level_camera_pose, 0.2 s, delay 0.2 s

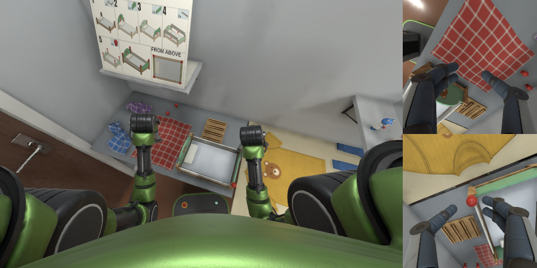R 223 694 304, 0 100 0, -56 0 -83, 46, tips 0 -32 145, 12 31 147, -12 31 147. L -232 673 354, 0 100 0, -27 0 96, 42, tips 0 30 145, 12 -29 147, -12 -29 147. Base. Camera 844, 0 88 47, 100 0 0
R556673326500600500444500417046t500500500i500500500m500500500 L442668338500600500473500596042t500500500i500500500m500500500 B500500500

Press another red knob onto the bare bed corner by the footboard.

R556675326500600500444500417042t500502500i500499499m500499499 L442668339500600500473500596042
